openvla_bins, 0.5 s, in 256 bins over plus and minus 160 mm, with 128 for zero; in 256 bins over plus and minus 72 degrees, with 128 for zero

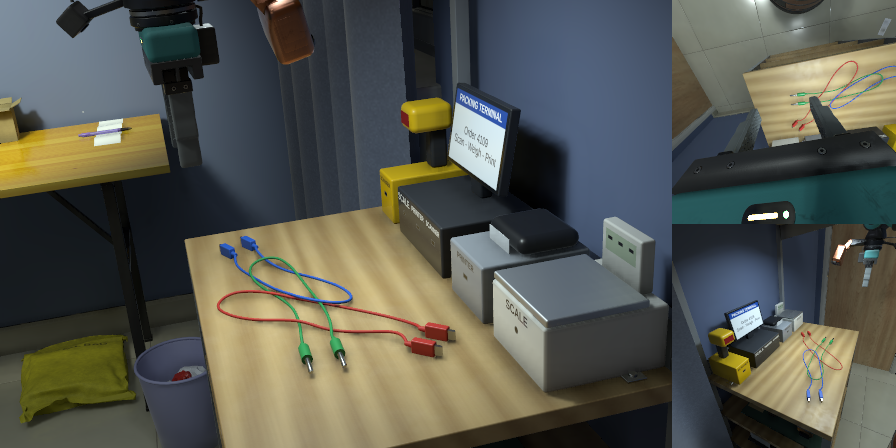R -152 -81 832, 9 92 37, -28 -33 90, 69. Camera 1338, -9 -93 -37

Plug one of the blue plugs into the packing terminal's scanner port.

133 185 202 133 105 113 46
